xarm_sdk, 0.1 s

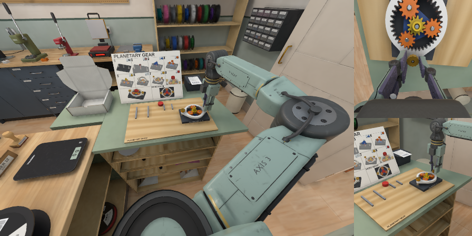R 694 -308 73, 0 0 -100, 100 0 0, 25. Camera 235 -20 490, 69 -18 -70, -25 -97 0
arm.set_servo_cartesian([694.1, -307.7, 73.3, 179.8, 0.1, 90.2])
arm.set_gripper_position(179)

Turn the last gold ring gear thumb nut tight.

arm.set_servo_cartesian([693.9, -307.5, 73.4, 179.8, 0.1, 74.2])
arm.set_gripper_position(132)
